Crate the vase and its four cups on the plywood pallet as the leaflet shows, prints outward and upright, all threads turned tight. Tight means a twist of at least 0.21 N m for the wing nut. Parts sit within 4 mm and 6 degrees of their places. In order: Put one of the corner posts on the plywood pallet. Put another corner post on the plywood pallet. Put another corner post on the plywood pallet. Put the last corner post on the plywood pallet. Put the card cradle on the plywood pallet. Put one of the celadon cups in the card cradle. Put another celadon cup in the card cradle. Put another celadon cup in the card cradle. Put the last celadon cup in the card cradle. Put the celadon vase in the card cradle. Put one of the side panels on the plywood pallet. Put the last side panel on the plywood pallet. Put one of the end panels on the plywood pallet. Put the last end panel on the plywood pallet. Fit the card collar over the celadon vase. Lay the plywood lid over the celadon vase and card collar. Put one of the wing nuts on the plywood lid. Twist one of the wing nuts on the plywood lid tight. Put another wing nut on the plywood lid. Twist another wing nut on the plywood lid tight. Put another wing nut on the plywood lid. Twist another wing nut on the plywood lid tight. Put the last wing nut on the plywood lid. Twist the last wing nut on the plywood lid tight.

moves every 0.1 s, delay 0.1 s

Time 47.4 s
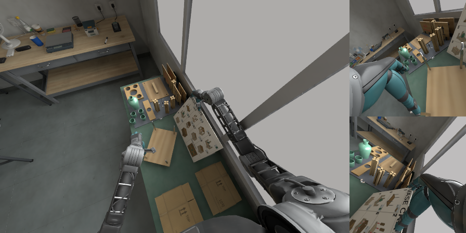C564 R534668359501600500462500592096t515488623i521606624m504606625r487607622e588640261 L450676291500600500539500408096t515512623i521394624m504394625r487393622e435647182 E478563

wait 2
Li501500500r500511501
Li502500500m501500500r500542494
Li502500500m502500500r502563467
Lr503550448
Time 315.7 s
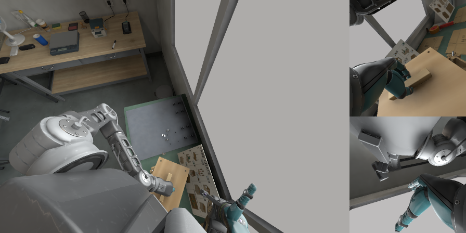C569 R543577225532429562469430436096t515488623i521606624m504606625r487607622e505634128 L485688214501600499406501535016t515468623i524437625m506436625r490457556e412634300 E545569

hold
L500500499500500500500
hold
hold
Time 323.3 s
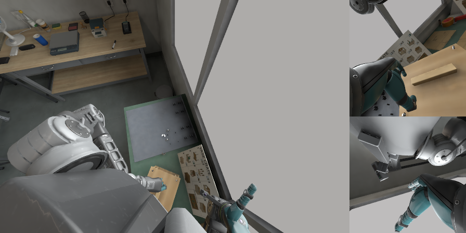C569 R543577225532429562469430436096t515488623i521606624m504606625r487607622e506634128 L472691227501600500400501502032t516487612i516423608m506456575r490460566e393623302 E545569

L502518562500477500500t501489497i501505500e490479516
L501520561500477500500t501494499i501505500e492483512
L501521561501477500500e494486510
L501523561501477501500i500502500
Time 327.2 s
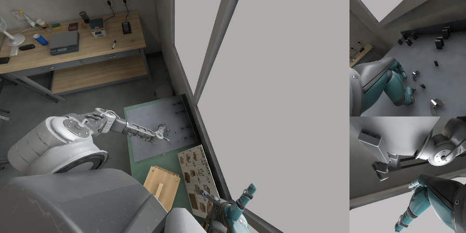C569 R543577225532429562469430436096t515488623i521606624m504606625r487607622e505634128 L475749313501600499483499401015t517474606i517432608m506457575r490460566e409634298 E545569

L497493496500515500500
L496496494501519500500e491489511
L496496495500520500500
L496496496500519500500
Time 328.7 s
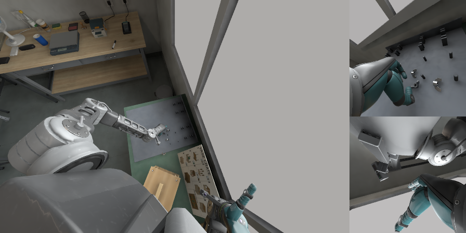C569 R543577225532429562469430436096t515488623i521606624m504606625r487607622e505634128 L472744310500600500441500420015t517474606i517432608m506457575r490460566e401625305 E545569

L503505498500512500500
L505508497500517500500
L505509496500519499500
L504512498500514499500e508502502
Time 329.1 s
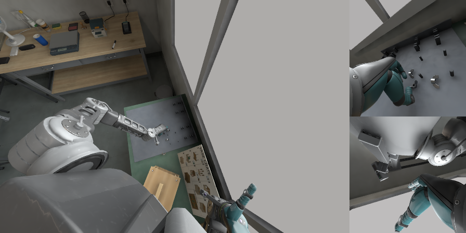C569 R543577225532429562469430436096t515488623i521606624m504606625r487607622e505634128 L473746309500600500427500431015t517474606i517432608m506457575r490460566e402626306 E545569

L502513499500508500500e509505499
L502513499
L500511498t501495500i501505500
L499507499
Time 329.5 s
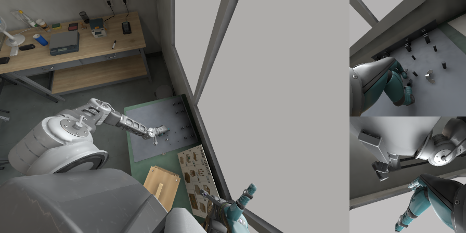C569 R543577225532429562469430436096t515488623i521606624m504606625r487607622e505634128 L475751309500600500420500440014t517474606i517433607m506457575r490460566e405628305 E545569

hold
Lt500498500i500503501
Li500503501
L496506497498500502500t500498500
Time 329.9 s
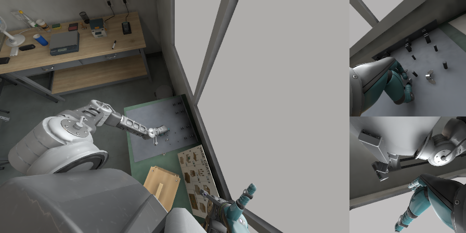C569 R543577225532428562469430436096t515488623i521606624m504606625r487607622e505634128 L475751309502600501420502440008t518469606i518436607m506457575r490460566e405628304 E545569

Lt500497500i500504501
Lt500497500
Lt500497500
Li500499500
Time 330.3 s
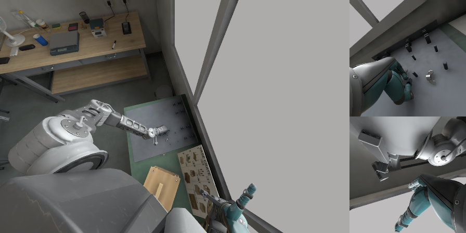C569 R543577225532428562469430436096t515488623i521606624m504606625r487607622e505634128 L475751309502600501420502440004t518466606i518437608m506457575r490460566e405628305 E545569

Lt500498500
hold
Lt500503500i500501500
Lt500501499i500503500m500500498r500500498
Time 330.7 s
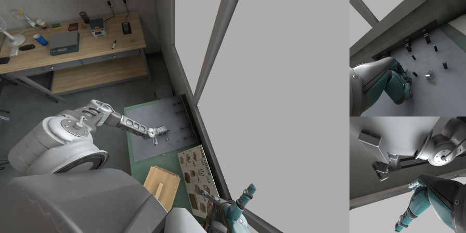C569 R543577225532428562469430436096t515488623i521606624m504606625r487607622e505634128 L475751309502600501420502440003t518463606i518435607m506457575r490460566e405628305 E545569

Lt500500499i500504500m500500497r500500497
Lm500500497r500500497
Lm500500497r500500497
Li500503500m500500497r500500497
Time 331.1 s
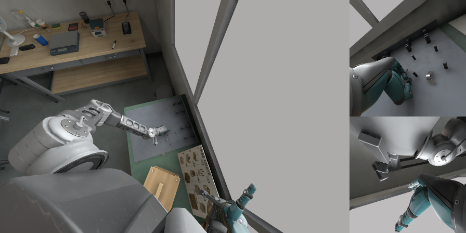C569 R543577225532428562469430436096t515488623i521606624m504606625r487607622e505634128 L475751309502600501420502440003t518464605i518437607m506456571r490460563e405628305 E545569

Lm500500497r500500497
Lm500500497r500499497
Lm500500497
Lm500500497r500499498
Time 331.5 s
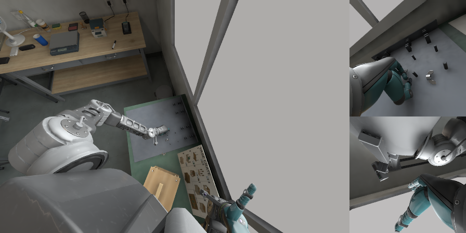C569 R543577225532428562469430436096t515488623i521606624m504606625r487607622e505634128 L475751309502600501420502440002t518464605i518437607m506456568r490459559e405628305 E545569

Lm500499498r500499499
Lm500499498
hold
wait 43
L496499496
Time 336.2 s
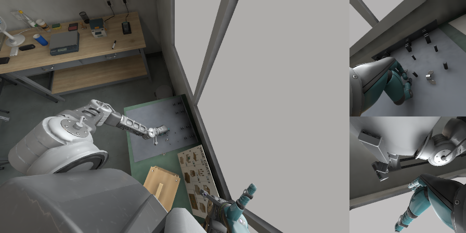C569 R543577225532428562469430436096t515488623i521606624m504606625r487607622e505634128 L475751309502600501420502440003t518464605i518437607m506455564r490458558e405628305 E545569

L496489496
L498470499t500499500i500503500
L501453503t500498500
L500443501t500498501i500504501m500501510r500502509e479464524
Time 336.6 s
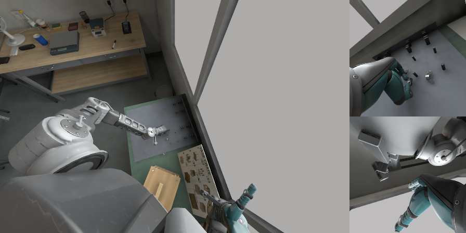C569 R543577225532429562469430436096t515488623i521606624m504606625r487607622e506634128 L474743309500600500420500440001t518463605i518440607m506455564r490458558e400621310 E545569

L500440499i500504501e480461523
L500439500t500499501i501504501e480461519
L499440501t500498501i501505500e481461515
L499444500t500497500i501505499
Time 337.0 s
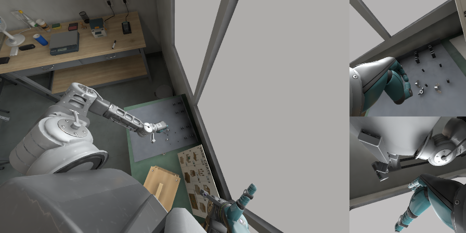C569 R543577225532429562469430436096t515488623i521606624m504606625r487607622e505634128 L474718309500600500420500439000t518462606i519444608m506457574r490460566e391605318 E545569

L500451500t500496500i500504500
L501464499t500500499i500501499
L500477500t500498498i500503498m500500499r500500498
L500489500m500500497r500500497
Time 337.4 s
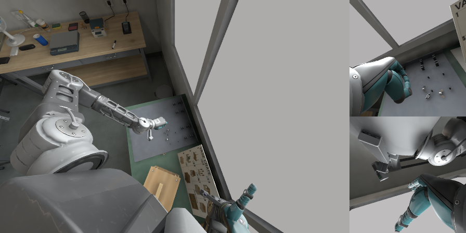C569 R543577225532429562469430436096t515488623i521606624m504606625r487607622e506634128 L474701309500600500421500439000t518460607i519447608m506456574r490460566e387596320 E545569

Lt500497499r500500497
Lm500500497r500500497
Lm500500497
Lr500499498 B500499501
